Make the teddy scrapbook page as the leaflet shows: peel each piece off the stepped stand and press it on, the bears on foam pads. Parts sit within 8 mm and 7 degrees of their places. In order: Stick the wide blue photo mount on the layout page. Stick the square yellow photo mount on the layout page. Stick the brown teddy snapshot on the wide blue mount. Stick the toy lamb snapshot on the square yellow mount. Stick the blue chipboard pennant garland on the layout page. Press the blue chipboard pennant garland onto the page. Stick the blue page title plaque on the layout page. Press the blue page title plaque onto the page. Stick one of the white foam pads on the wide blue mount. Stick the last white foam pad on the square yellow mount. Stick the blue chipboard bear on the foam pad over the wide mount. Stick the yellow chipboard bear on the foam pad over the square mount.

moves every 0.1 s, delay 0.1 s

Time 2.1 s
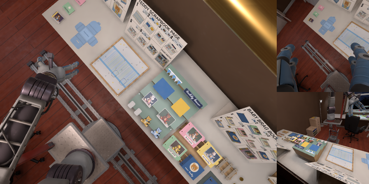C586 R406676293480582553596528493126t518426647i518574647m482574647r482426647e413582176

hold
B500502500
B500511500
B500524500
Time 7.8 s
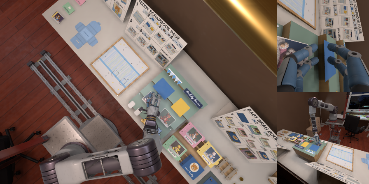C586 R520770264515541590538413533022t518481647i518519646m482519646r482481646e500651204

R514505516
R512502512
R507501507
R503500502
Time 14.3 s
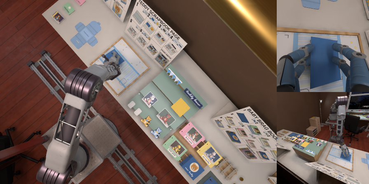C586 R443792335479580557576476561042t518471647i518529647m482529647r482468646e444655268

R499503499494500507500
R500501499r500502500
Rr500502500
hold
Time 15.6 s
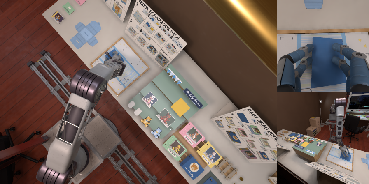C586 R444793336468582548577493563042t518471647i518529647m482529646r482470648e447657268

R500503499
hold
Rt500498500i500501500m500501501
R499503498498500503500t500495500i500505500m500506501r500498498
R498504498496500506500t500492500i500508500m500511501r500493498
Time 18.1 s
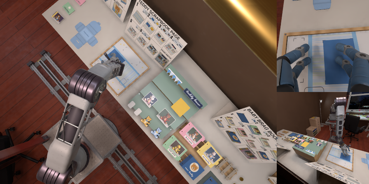C586 R438791331463582544578501563061t518461647i518538647m482539647r482461646e446654267

Rm500499500
hold
R503499499t500502500i500498500m500498499r500502500
R512495492502500498500t500505500i500495500m500495500r500505500
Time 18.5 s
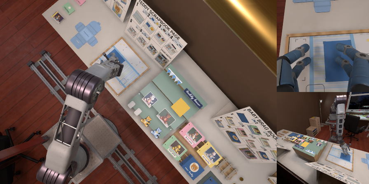C586 R438789331464582545578500563061t518461647i518538647m482538647r482461646e445652267

R524489484505500496500t500509500i500491500m500492500r500508500
R534484476506500494500t500511500i500489500m500490500r500511500
R539482472506499492500t500511500i500488500m500489500r500512500
R541481471507499491500t500511500i500489500m500488500r500512500
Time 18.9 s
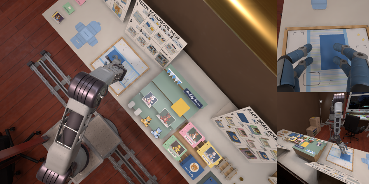C586 R449784323469581550577491563041t518472647i518529647m482530647r482470647e453645259

R541481471507500492500t500506500i500495500m500494500r500505500
R541482471507500492500t500504500i500496500m500494500r500505500
R541482471507499492500t500504499i500495499m500495499r500504499
R542482471507499491500t500507498i500490497m500490497r500510497
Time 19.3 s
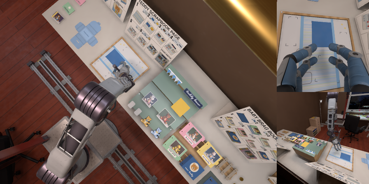C586 R464777312478579557575477562026t518480647i518521647m482522647r482478647e460639251

R541483470507500491500t500500499i500499500m500499500r500501500
R541484469507500492500t500498501
R541487468507500492500
R541489466507500491500t500499501
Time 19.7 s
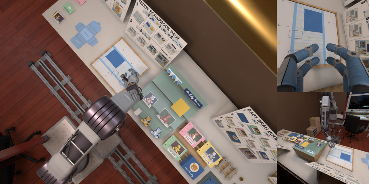C586 R482770299487575564571461559019t518482646i518517646m482517646r482482646e470633238

R540492465507500492500m500501500
R540495464507500492500
R539498463507500492500
R538501461507500491500
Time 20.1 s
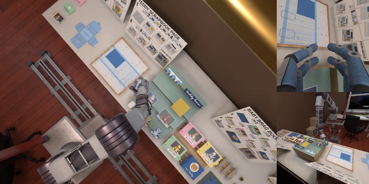C586 R499766284496570572565447555022t518481647i518519647m482519647r482481646e480632225

R538503461507500491500
R538504461507500492500
R538505460507499492500
R538505460507499492500
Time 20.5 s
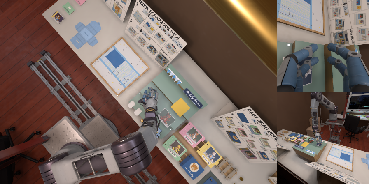C586 R515766268504562578557434549022t518481647i518519647m482519647r482481646e491637209

R537505460507500492500
R537505460507500492500
R537506460507500492500
R537506461507500492500
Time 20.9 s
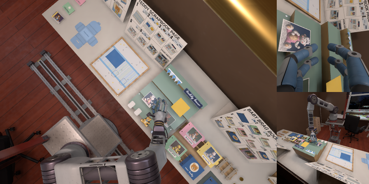C586 R533768249510552585547422542022t518481647i518519647m482519647r482481646e501647188

R536506465507500492500
R534505475506500494500
R531505487504500496500
R525504500502500497500
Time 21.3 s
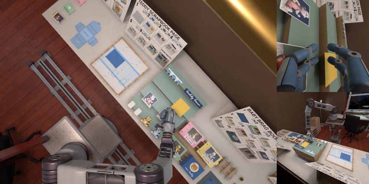C586 R546770236514544589539415535022t518481647i518519647m482519647r482481646e505655179

R517504507
R508502508
hold
hold
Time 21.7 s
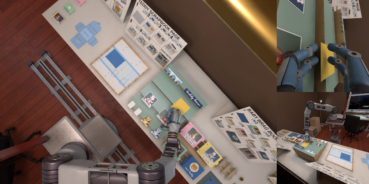C586 R554772238515542590537413534022t518481647i518519647m482519647r482481646e507660179

hold
Rt500504500i500497500m500496500r500503500
Rt500506500i500495500m500495500r500504500
Rt500506500m500495500r500504500
R501500500t500506500i500495500m500495500r500505500
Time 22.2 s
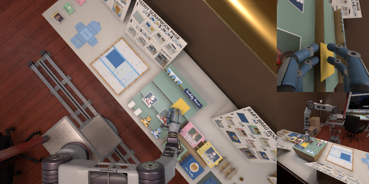C586 R554772238516542590537413534014t518485647i518516647m482516647r482483646e507659179

Rt500506500i500495500m500495500r500504500
R500500500t500506500i500495500m500495500r500505500
Rt500506500i500495500m500495500r500505500
Ri500495500m500495500r500505500
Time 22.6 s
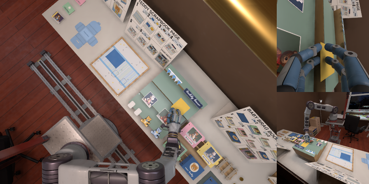C586 R554772238516542590537413534003t518492647i518511647m482511647r482488646e507659179

R500495499i500495500m500495500r500505500
R500486499i500495500m500498500r500505500
R499475498500501500500t500504498i500496498m500496498r500503498
R498465498t500506497i500494497m500494497r500505497
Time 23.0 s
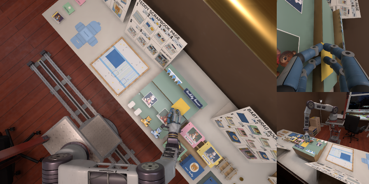C586 R554768237516542590537413534000t518494648i518507648m482508648r482492647e505654179

R493464502m500494497
R487471510500500501500t500506498i500493497m500494497r500505498
R479482521500501501500m500494498
R470491530500502501500
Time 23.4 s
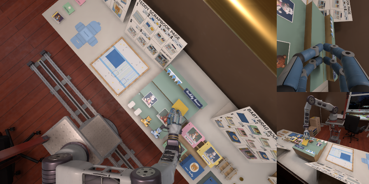C586 R550755240517542589538414533000t518496647i518508647m482506646r482493646e500642182

R464498536499502501500t500504498i500494497
R462500538499502501500
R462500538499502501500
R461500538499503502500i500494498
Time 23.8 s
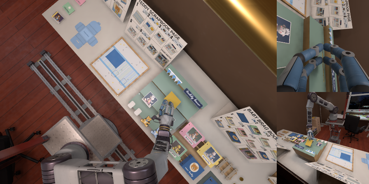C586 R538753253519543588540415533000t518496647i518508647m482506647r482493646e496637192

R461499538499503502500i500495498
R461499538499502501500
R462500538499502501500t500503498
R463500539499503501500
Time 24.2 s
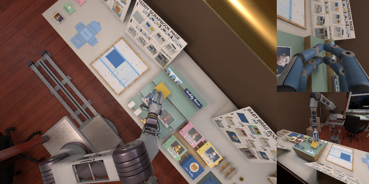C586 R521753269521545587543416533000t518496647i518508647m482506647r482493646e490633207

R462500538499503501500
R461501537499502501500
R461504536499502502500
R461508535499503502500
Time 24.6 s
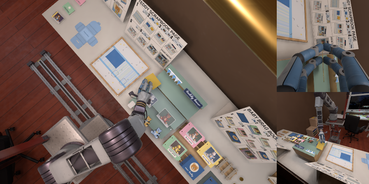C586 R503754287524547585546417532000t518495647i518508647m482506647r482493646e477631228

R460515532499503502500i500496498
R460522528499503501500t500503498
R462527524499503501500
R462531520499503501500
